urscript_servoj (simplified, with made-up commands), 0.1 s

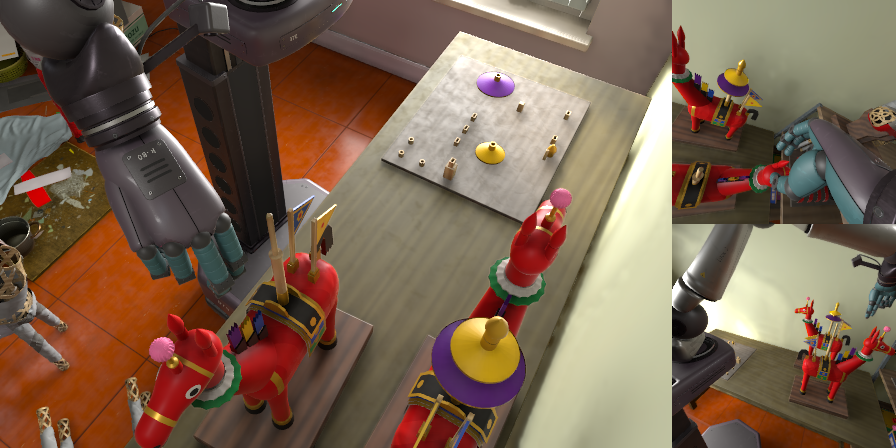R joints 52 38 -12 62 -141 -59 120, 471 -488 1241, 0 0 -100, 97 -23 0, 34, tips 15 22 124, 24 71 125, 6 71 126, -10 40 66, -21 39 59. Torso joints 812. Base. Camera 734 -622 1672, -37 45 -81, 77 63 0
servoj([0.9024, 0.6623, -0.2015, 1.0744, -2.4627, -1.0237, 2.0971])
rq_move(165)
set_thumb([0.015, 0.022, 0.124])
set_index([0.024, 0.071, 0.125])
set_middle([0.006, 0.071, 0.126])
set_ring([-0.010, 0.040, 0.066])
set_little([-0.021, 0.039, 0.059])
set_torso([0.812])
set_base([0.000, 0.000, 0.0000])

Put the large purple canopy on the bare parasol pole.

servoj([0.8598, 0.5032, -0.1529, 1.3642, -2.4485, -0.9322, 1.9689])
set_index([0.024, 0.072, 0.125])
set_middle([0.006, 0.072, 0.126])
set_base([0.000, 0.000, 0.0003])
